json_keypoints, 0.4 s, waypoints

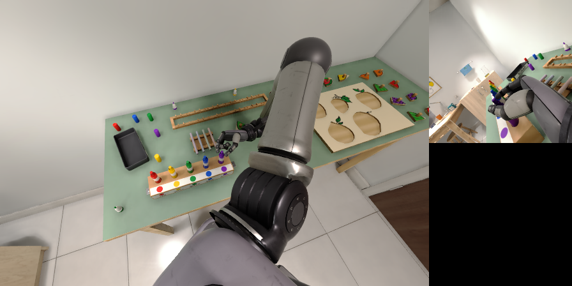R 247 -264 107, -29 96 2, 96 29 -1, 8, tips 12 25 105, 13 53 105, 5 37 60, -8 34 54. Base. Head -48 58. Camera 95 -54 579, 35 -39 -85, -75 -66 0
{"arm": {"points": [282.7, -378.6, 104.2, 234.1, -268.0, 107.2, 260.8, -259.8, 106.9], "thumb": [12.2, 24.6, 104.8], "index": [12.7, 53.5, 105.4], "middle": [5.2, 36.9, 60.5], "ring": [-8.4, 33.8, 53.7]}, "base": [0.0, 0.0, 0.000], "head": [-0.846, 1.018]}

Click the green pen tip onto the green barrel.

{"arm": {"points": [286.5, -389.1, 119.7, 237.7, -278.6, 122.7, 264.8, -270.3, 122.4], "thumb": [12.4, 25.1, 104.9], "index": [12.4, 54.1, 105.4], "middle": [5.2, 36.9, 62.2], "ring": [-8.4, 33.8, 55.3]}, "base": [-0.1, -0.1, 0.000], "head": [-0.844, 1.017]}
